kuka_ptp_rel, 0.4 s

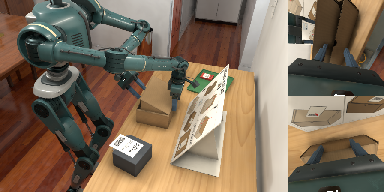R joints 87 1 -110 44 102 -74 46, 591 -40 72, 1 0 -100, -7 -100 0, 85. L joints 71 20 -112 122 5 -85 20, 411 -8 78, 78 -22 -59, -60 3 -80, 53. Torso joints 427. Base. Camera 664 -1048 831, -18 79 -59, 97 23 1

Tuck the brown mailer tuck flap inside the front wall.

L: PTP_REL {A1 -0.07, A2 -0.39, A3 0.21, A4 -0.35, A5 1.43, A6 -0.22, A7 -0.16}
